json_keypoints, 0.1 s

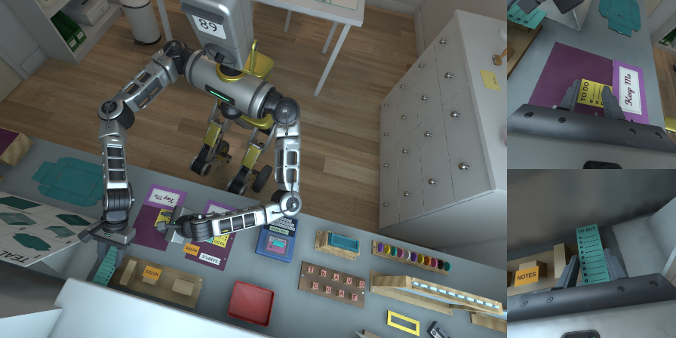R 703 -11 52, 71 17 -68, 23 -97 0, 45. L 530 33 18, 17 -76 -63, -95 -30 10, 40. Base. Camera 567 335 852, -41 -15 -90, -50 86 9
{"right": {"points": [617.8, -30.7, 134.4, 695.6, 21.1, 52.4, 710.8, -42.6, 52.6]}, "left": {"points": [509.0, 123.4, 93.9, 501.3, 23.8, 21.0, 558.2, 41.7, 15.2]}, "base": [0.0, 0.0, 0.000]}

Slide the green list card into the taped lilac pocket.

{"right": {"points": [618.3, -30.8, 134.3, 696.4, 20.1, 52.2, 711.0, -41.8, 52.5]}, "left": {"points": [509.3, 123.4, 91.0, 500.6, 24.3, 17.4, 557.5, 42.3, 11.0]}}
